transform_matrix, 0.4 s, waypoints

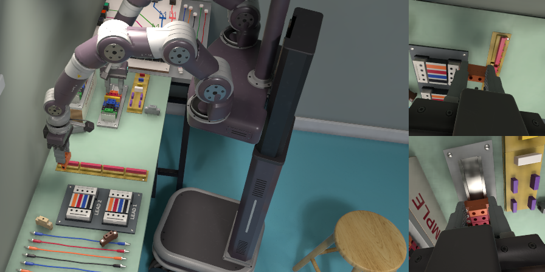R 473 -67 60, 0 0 -100, -98 -22 0, 37. L 469 348 124, 0 1 -100, 15 -99 -1, 29. Base. Camera -127 1296 1378, 12 -69 -72, -95 -28 11
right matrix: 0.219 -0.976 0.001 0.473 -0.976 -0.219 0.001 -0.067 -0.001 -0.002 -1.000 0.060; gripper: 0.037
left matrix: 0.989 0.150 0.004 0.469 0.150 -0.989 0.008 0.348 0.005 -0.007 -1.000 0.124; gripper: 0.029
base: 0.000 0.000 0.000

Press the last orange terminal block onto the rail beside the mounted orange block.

right matrix: 0.319 -0.948 0.001 0.459 -0.948 -0.319 0.001 -0.083 0.000 -0.001 -1.000 0.117
left matrix: 0.965 -0.263 -0.002 0.470 -0.263 -0.965 -0.004 0.229 0.000 0.004 -1.000 0.126; gripper: 0.000
